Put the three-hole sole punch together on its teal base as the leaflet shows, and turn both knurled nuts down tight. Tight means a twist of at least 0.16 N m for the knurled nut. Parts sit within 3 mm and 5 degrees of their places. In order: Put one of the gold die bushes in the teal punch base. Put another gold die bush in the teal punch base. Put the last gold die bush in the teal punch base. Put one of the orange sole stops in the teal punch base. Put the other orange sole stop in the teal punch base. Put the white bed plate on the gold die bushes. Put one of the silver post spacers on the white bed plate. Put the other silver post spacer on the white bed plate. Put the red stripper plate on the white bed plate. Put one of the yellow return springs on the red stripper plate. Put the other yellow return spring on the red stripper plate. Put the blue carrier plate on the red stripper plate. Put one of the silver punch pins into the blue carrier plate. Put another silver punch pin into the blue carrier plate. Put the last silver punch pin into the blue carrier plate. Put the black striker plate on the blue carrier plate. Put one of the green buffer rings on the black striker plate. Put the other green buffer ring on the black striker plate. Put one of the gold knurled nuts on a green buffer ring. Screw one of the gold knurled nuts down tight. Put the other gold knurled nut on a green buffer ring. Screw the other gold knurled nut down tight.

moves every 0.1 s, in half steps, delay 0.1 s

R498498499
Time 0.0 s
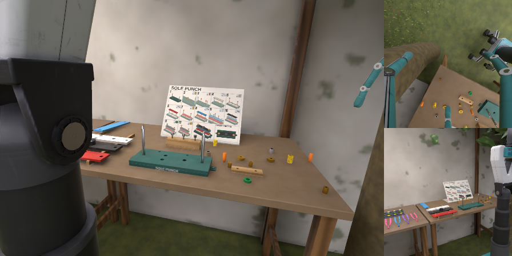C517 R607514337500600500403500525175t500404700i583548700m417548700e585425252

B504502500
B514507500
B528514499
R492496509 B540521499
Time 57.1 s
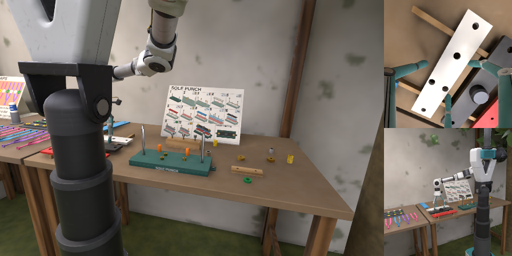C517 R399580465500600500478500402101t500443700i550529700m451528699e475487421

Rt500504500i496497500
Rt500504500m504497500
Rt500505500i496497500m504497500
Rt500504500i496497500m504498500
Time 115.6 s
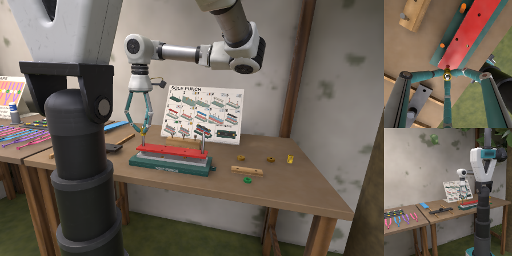C517 R457557424500600500478500402014t500484698i512506699m489504699e543486407

R498556499t500510497i490492496m510491495
R498534499t500504499i497497499m504497499
Rt500499500i501500500m499500500
Rt500499500i501501500m499501500
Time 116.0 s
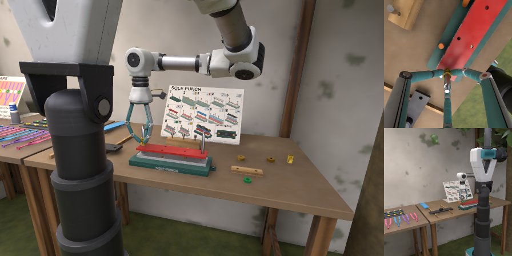C517 R457566424500600500478500402016t500483699i512506699m489505699e543490405

Rt500498500i501501500m498501500
Rt500498500i502501500m498501500
Rt500497500i503501500m497501500
Rt500498500i504502500m496503500
Ri503502500m495503500
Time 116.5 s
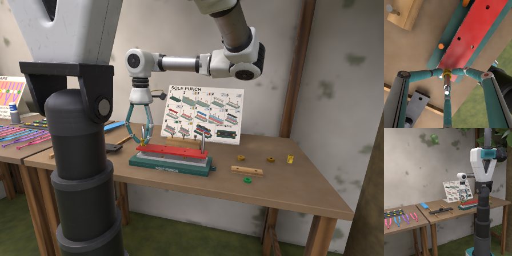C517 R457566424500600500478500402023t500479699i515508699m485507700e543490404

Ri502502500m497503500
hold
Rt500500501
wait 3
R497474498
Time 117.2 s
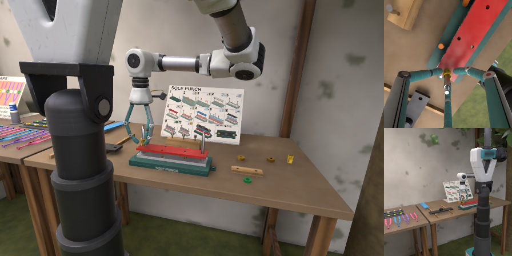C517 R457566424500600500478500402029t500479700i518510699m482510700e543490404

R497448498
R498414499
R501396498t500499500i501501501m499501500
R514396500
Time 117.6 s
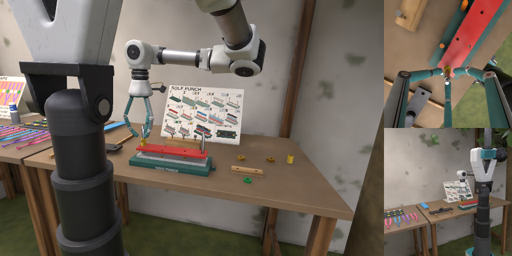C517 R457557424500600500478500402029t500479700i518510699m482510700e543488406

R536414499i501501500
R577442499
R617470499e605454430
R646492502
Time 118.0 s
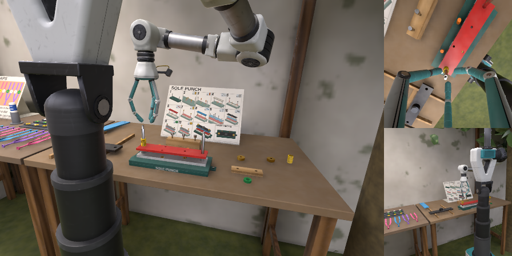C517 R465544424500600500478500402032t500478700i519511699m481511700e549480406

R659508500
R661516501
R661520501
R661522501
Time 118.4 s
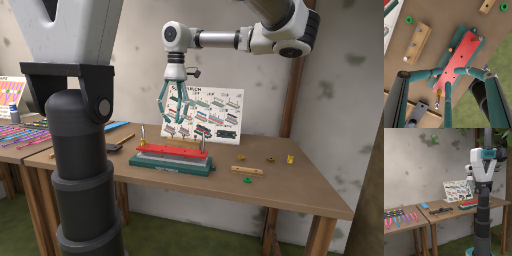C517 R491545425500600500478500402032t500478700i519511699m481511700e569473388

R661522501
R661522501
R661522501
R661522501e536456397
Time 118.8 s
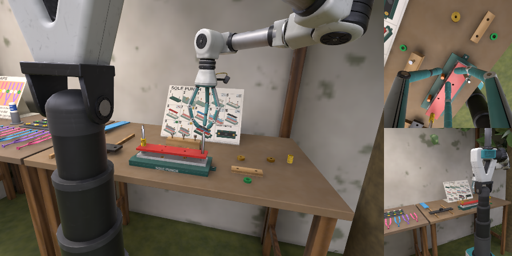C517 R519549425500600500478500402032t500478700i519511699m481511700e581467367

R663522502
R663520502
R663522502
R661522501
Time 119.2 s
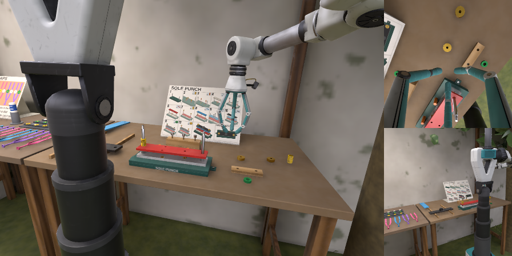C517 R546553426500600500478500402032t500478700i519511699m481511700e586461351

R661522501
R661522501
R661522501
R658526502
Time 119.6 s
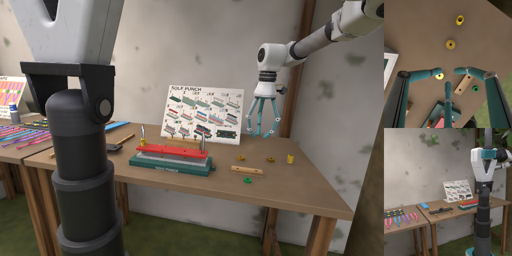C517 R573558427499600500478500402032t500478700i519511699m481511700e587458343

R652532500
R635540501
R612546500
R572550499
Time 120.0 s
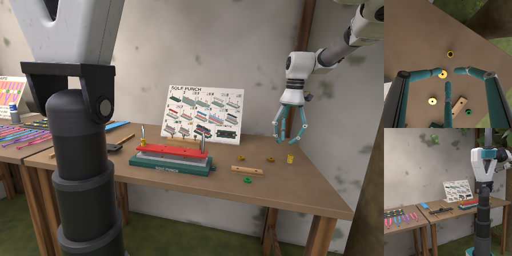C517 R599564427499600500478500402032t500478700i519511699m481511700e587460343

R539546499
R513530499
hold
hold
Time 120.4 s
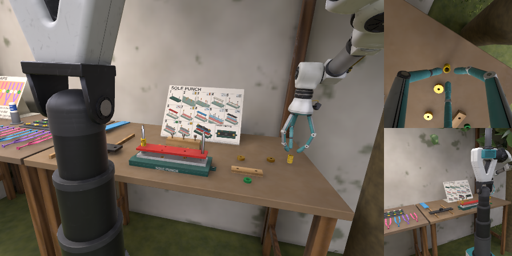C517 R606571427500600500478500402032t500478700i519511699m481511700e586464347

hold
hold
R499518502
R500536504e494518525
R500550504
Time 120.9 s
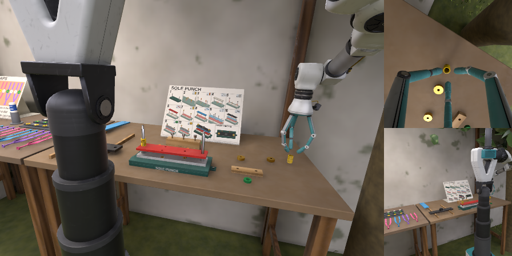C517 R606572427500600500478500402032t500478700i519511699m481511700e586464347

R498548503
R497532501
hold
hold
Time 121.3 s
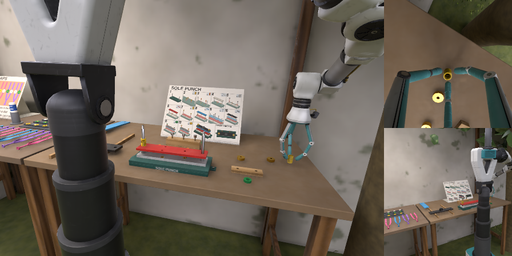C517 R607580428500600500478500402032t500478700i519511699m481511700e585467350

Rt500504500i498499500m503498500
Rt500506500i496497500m505497500
Rt500506500
Rt500506500i496497500m505497500
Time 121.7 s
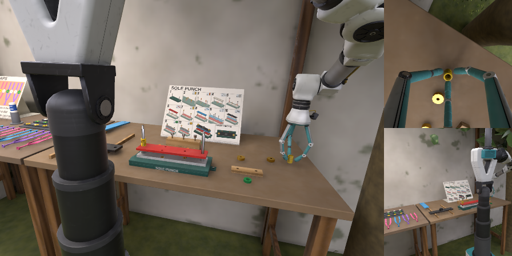C517 R606581428500600500478500402026t500482700i517510699m483510700e585468351

Rt500506500i496498500m505497500
Rt500506500i496498500m505497500
Rt500504498i496498498m504497498
Rt500508496i490494496m511493495
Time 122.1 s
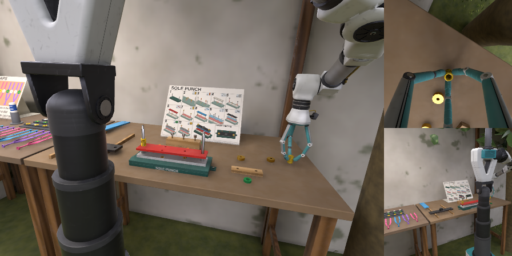C517 R606581428500600500478500402017t500487701i514508700m487508701e585467350

Rt500513494i483490493m517490492
Rt500514495i482490493m518489492
Ri482489493m517490493
Rt500512496
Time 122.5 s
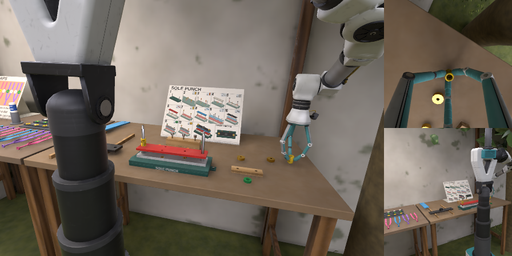C517 R607581428500600500478500402014t500489699i514508699m489507699e585468350

Rm517491493
Rt500510497i484491494m514493495
Rt500508498i487493495m511494496
hold
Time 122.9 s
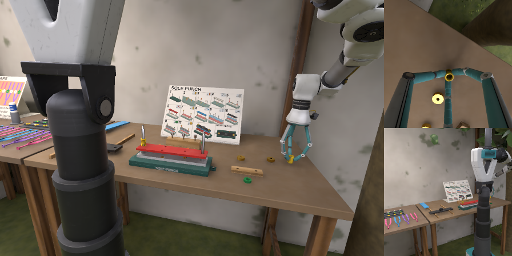C517 R606581428500600500478500402014t500489699i514508699m489507699e585468350

hold
R492476497
R482456495
R449432491
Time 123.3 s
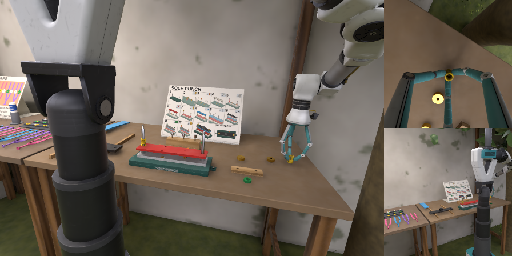C517 R606580428500600500478500402015t500488699i514508699m489507699e585467350

R414422485
R383420479
R364424474
R355430473t500510497i484492494m513494495
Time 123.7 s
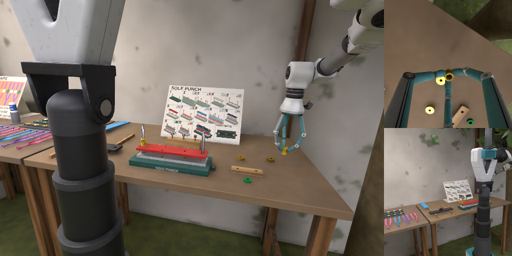C517 R595569426501600501478501402015t500488699i514508699m489507699e587461344

R351436473t500511496i483491493m515493494
R349440472t500512495i481490492m517491493
R349442472
R349442472t500509497i484492494m514493495
